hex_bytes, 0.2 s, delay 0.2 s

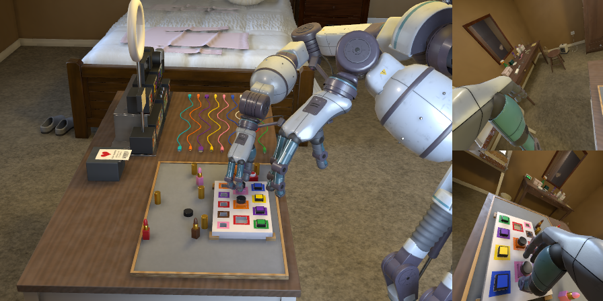R 64 894 1514, 0 100 1, -49 1 -87, 44, tips 21 25 153, 34 90 154, 8 90 154. L 154 532 937, 0 100 0, 74 0 67, 119, tips 22 14 152, 30 -130 154, 6 -130 154. Camera 962, 1 46 89, 100 -2 0

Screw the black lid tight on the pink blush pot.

7FA8047F98038044F8A0A800800800800800800800800800800800800800800800000800800800800800800800800800
